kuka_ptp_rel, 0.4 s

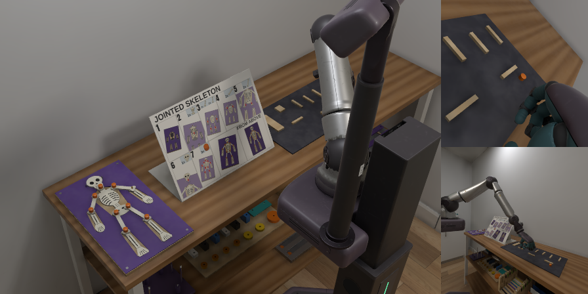R joints 34 56 -21 92 2 2 29, 420 -466 64, 0 1 -100, 30 -95 -1, 13, tips 17 27 106, 18 67 108, 6 44 74, -10 40 66, -21 39 60. Torso joints 739. Base. Camera -569 975 1364, 57 -49 -66, -65 -76 0

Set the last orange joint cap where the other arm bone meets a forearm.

PTP_REL {A1 5.26, A2 11.10, A3 -2.07, A4 -22.27, A5 2.68, A6 12.31, A7 2.51}
GRIP(12.4)
